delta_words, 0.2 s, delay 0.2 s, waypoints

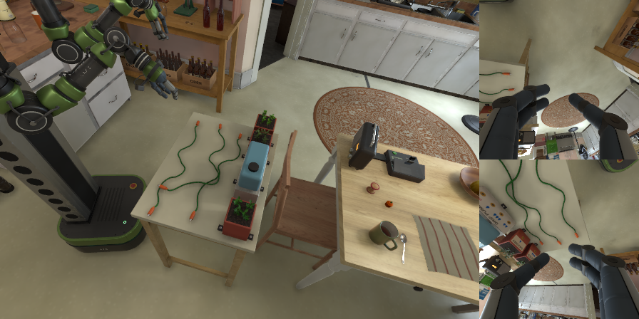R -206 560 752, 35 91 22, -81 18 56, 29, tips 0 -23 145, 12 23 147, -12 23 147. L -301 509 1156, 34 92 21, 3 -23 97, 29, tips 0 23 145, 12 -23 146, -12 -23 146. Base. Camera 877, 9 77 63, 99 -12 0

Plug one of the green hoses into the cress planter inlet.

R right 0 tipleft 1 close 1t500500500i500500499m500500499 L right 0 tipaway 0 open 1t500500500i500500500m500500500 B532550468
